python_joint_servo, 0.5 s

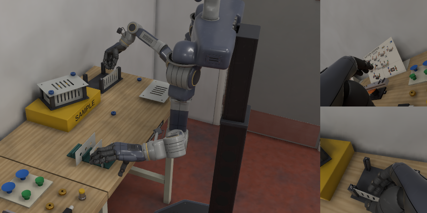R joints 42 41 -18 67 46 -85 5, 571 -332 984, -7 61 -79, 96 -18 -22, 15, tips 15 31 125, 21 62 125, 4 62 125, -12 62 122, -28 65 109. L joints 73 4 25 115 72 -87 -60, 262 517 1077, 61 22 -77, -72 -26 -64, 96, tips 15 12 123, 21 -106 124, 4 -106 125, -13 -107 122, -28 -104 102. Torso joints 681. Base. Camera -155 1536 2009, 20 -82 -54, -97 -25 4
right.servo_j([0.727, 0.709, -0.308, 1.177, 0.810, -1.478, 0.086])
right.gripper.move(0.015)
right.move_thumb(0.015, 0.031, 0.125)
right.move_index(0.021, 0.062, 0.125)
right.move_middle(0.004, 0.062, 0.125)
right.move_ring(-0.012, 0.062, 0.122)
right.move_little(-0.028, 0.065, 0.109)
left.servo_j([1.280, 0.064, 0.436, 2.015, 1.255, -1.523, -1.040])
left.gripper.move(0.096)
left.move_thumb(0.015, 0.012, 0.123)
left.move_index(0.021, -0.106, 0.124)
left.move_middle(0.004, -0.106, 0.125)
left.move_ring(-0.013, -0.107, 0.122)
left.move_little(-0.028, -0.104, 0.102)
torso.move(0.681)
base.move(0.000, 0.000, 0.000)

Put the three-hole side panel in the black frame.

right.servo_j([0.644, 0.434, -0.365, 1.626, 0.697, -1.505, 0.297])
right.move_thumb(0.015, 0.032, 0.124)
right.move_ring(-0.013, 0.063, 0.121)
right.move_little(-0.027, 0.065, 0.109)
left.servo_j([1.279, 0.064, 0.436, 2.014, 1.255, -1.523, -1.039])
